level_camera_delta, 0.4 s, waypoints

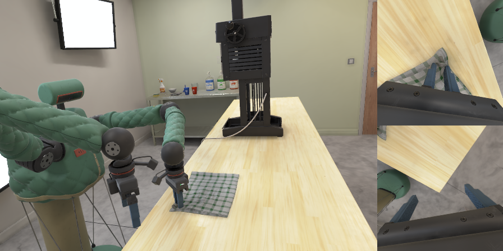R -210 410 635, 0 100 0, 46 0 -89, 110. L -92 542 869, 0 100 0, -46 0 89, 18. Camera 1499, -3 26 97, 99 10 0

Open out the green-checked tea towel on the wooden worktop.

R500500500 L500505500500500500490
